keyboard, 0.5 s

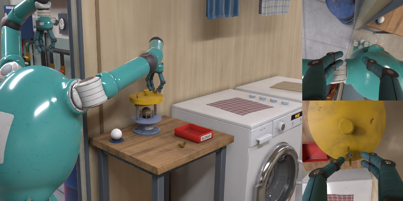R 22 456 1929, -1 100 2, -68 -2 73, 39, tips 0 -28 146, 12 27 147, -12 27 147. L -478 222 1724, 0 100 0, 82 0 -57, 46, tips 0 32 145, 12 -31 147, -12 -31 147. Base. Camera 672, 0 26 97, 100 0 0

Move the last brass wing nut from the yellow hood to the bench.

R> a3 f5 s11 k1 x31 thumb 0 11 -3 index 0 -9 -2 middle 0 -8 -2
